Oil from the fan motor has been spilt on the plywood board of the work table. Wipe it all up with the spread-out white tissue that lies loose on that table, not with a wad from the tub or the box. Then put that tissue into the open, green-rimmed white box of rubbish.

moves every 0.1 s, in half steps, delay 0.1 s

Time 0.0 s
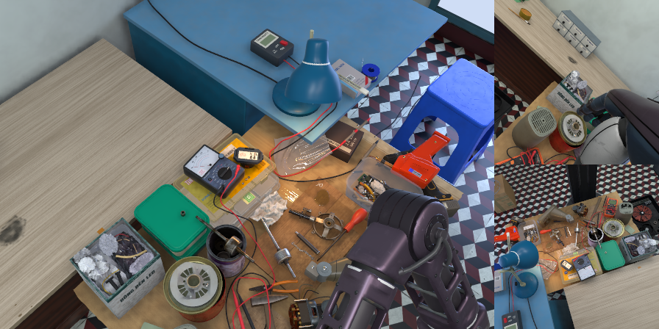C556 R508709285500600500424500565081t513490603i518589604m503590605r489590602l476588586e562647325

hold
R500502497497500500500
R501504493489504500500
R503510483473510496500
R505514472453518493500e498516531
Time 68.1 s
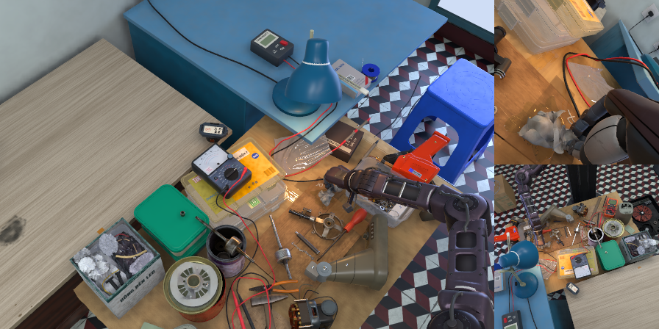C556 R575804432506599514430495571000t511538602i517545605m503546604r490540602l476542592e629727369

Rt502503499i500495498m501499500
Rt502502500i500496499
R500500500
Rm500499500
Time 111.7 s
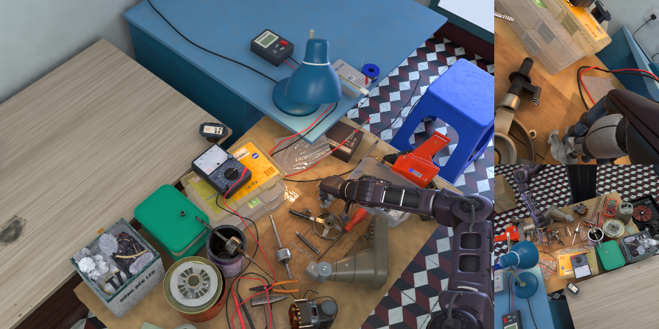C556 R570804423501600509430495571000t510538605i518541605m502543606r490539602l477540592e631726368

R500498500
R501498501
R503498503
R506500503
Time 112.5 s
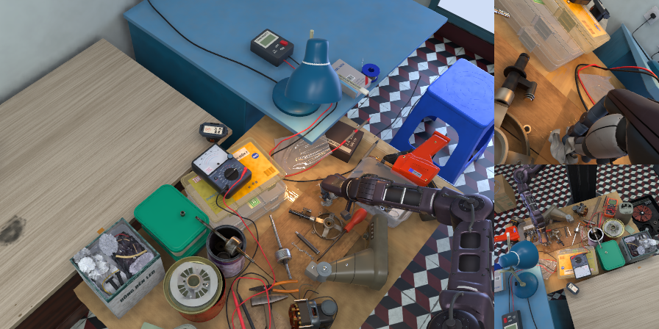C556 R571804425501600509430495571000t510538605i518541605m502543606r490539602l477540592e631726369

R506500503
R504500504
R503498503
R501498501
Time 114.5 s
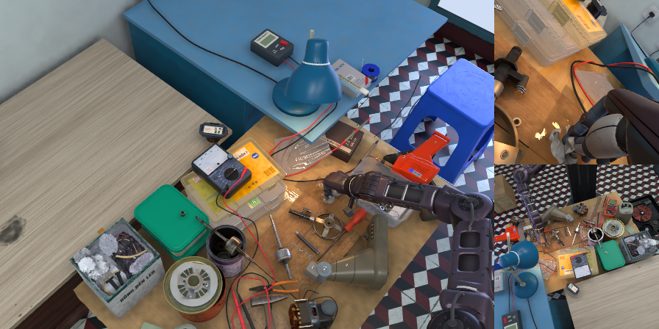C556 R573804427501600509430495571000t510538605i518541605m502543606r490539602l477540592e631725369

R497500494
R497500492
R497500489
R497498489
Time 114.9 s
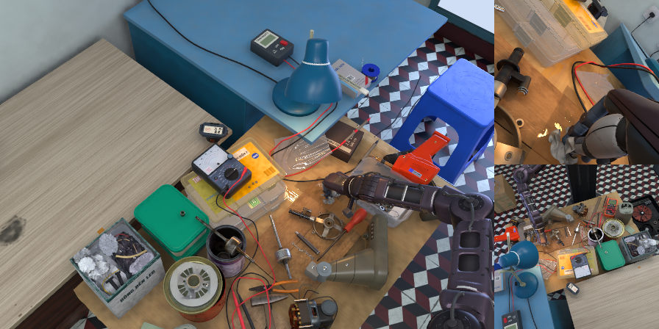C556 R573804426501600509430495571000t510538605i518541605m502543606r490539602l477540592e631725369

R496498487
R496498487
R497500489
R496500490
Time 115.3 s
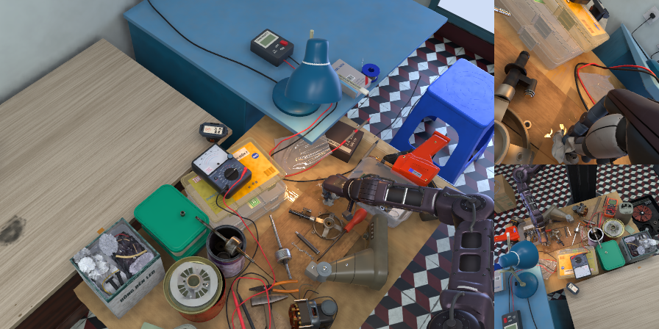C556 R572804424501600509430495571000t510538605i518541605m502543606r490539602l477540592e632725368

R494500492
R493498490
R493498490
R493498490
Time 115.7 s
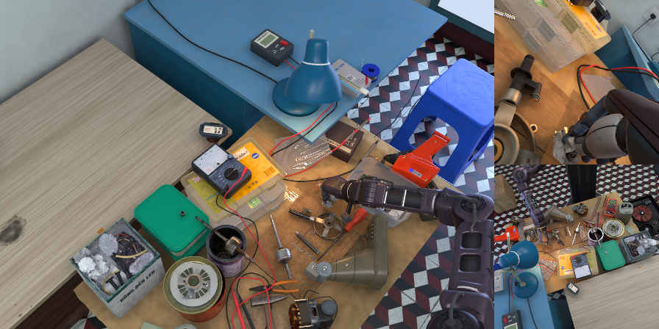C556 R571804423501600509430495571000t510538605i518541605m502543606r490539602l477540592e632725368

R493500490
R493500490
R493498490
R493498490
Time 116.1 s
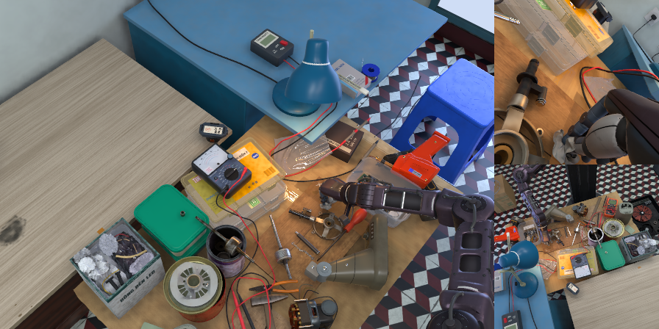C556 R570804421501600509430495571000t510538605i518541605m502543606r490539602l477540592e632725368

R493498493
R493500493
R491500497
R493500501
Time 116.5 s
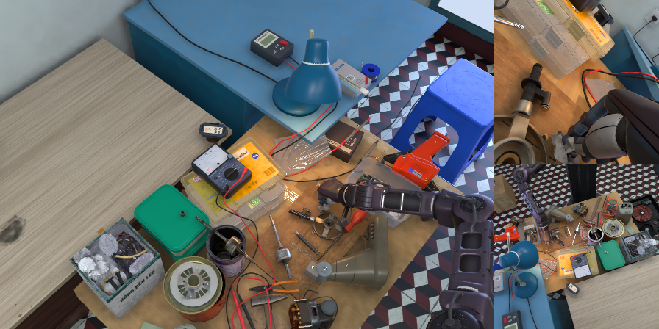C556 R569804420501600509430495571000t510538605i518541605m502543606r490539602l477540592e632726368

R494498506
R494498506
R494498506
R494500506
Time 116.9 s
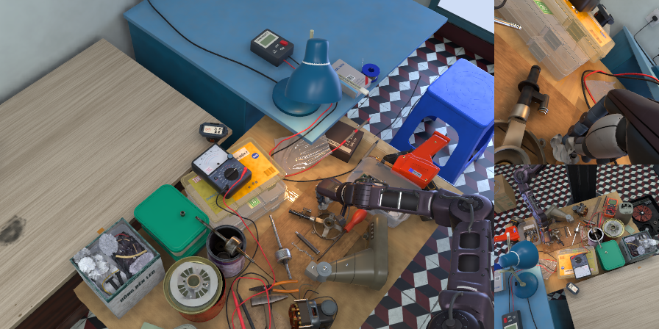C556 R567804421501600509430495571000t510538605i518541605m502543606r490539602l477540592e631726369

R494500509
R493498507
R494498506
R494498506
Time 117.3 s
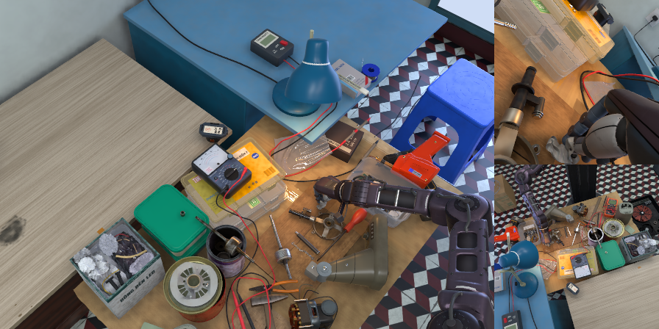C556 R566804423501600509430495571000t510538605i518541605m502543606r490539602l477540592e629727369

R496498507
R494498506
R494500506
R493500507
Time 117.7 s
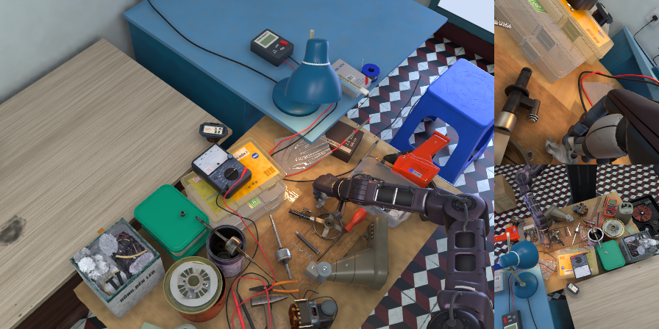C556 R565804424501600509430495571000t510538605i518541605m502543606r490539602l477540592e628727370

R493498507
R494498506
R494498506
R494498506
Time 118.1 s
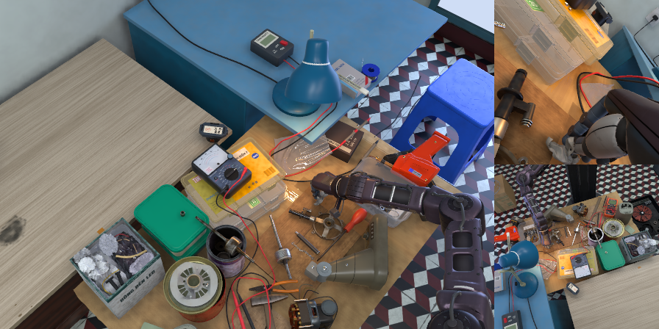C556 R564804426501600509430495571000t510538605i518541605m502543606r490539602l477540592e626728370

R494498506
R494500506
R493500504
R494498506
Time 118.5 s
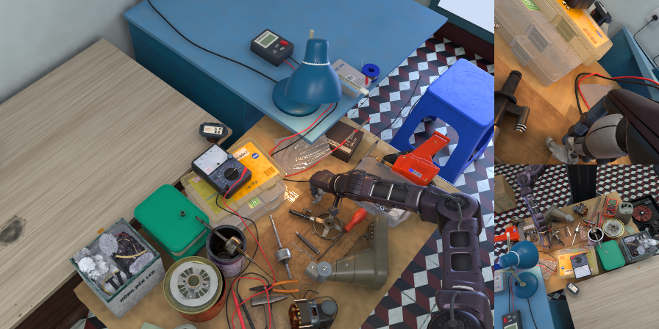C556 R563804428501600509430495571000t510538605i518541605m502543606r490539602l477540592e625728371

R494498506
R494498506
R494498506
R493498507
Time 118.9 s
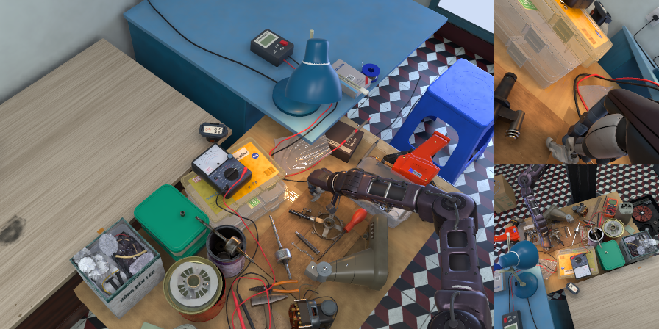C556 R562804429501600509430495571000t510538605i518541605m502543606r490539602l477540592e623729371

R492498506
R493498504
R497498503
hold
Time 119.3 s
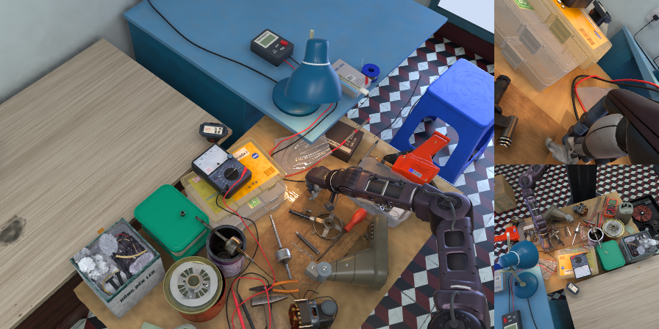C556 R561804431501600509430495571000t510538605i518541605m502543606r490539602l477540592e621729371

hold
hold
hold
hold
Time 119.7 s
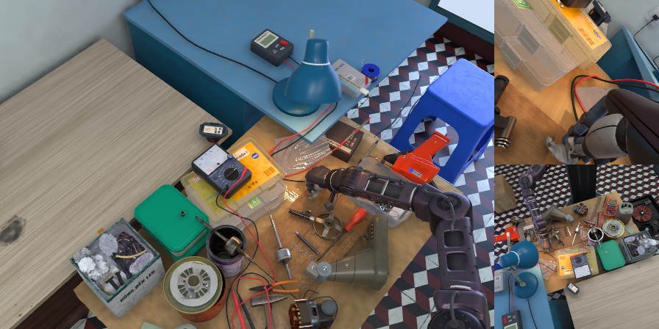C556 R561804431501600509430495571000t510538605i518541605m502543606r490539602l477540592e621729371

hold
hold
R496498496
R493498493
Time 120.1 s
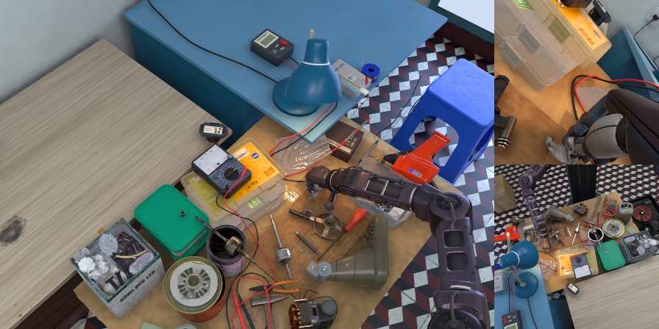C556 R561804431501600509430495571000t510538605i518541605m502543606r490539602l477540592e621729371

R496498490
R501498490
R507498490
R508498491
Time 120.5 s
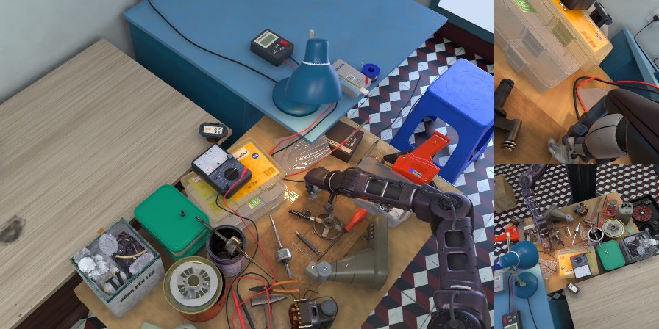C556 R560804430501600509430495571000t510538605i518541605m502543606r490539602l477540592e621729371

R508500491
R508500491
R508498491
R508498491
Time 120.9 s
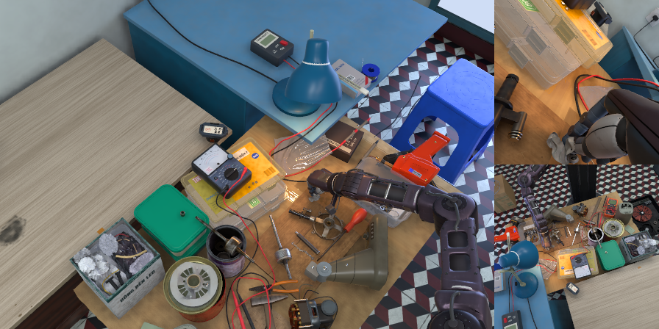C556 R562804428501600509430495571000t510538605i518541605m502543606r490539602l477540592e623729371

R510498490
R510500490
R507498490
R506498491
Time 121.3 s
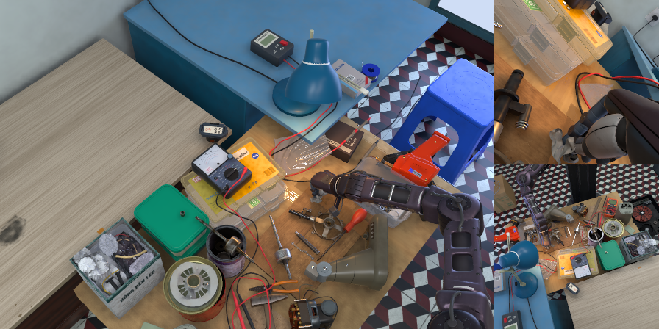C556 R564804427501600509430495571000t510538605i518541605m502543606r490539602l477540592e626728370

R508498491
R508500491
R508500491
R508498491
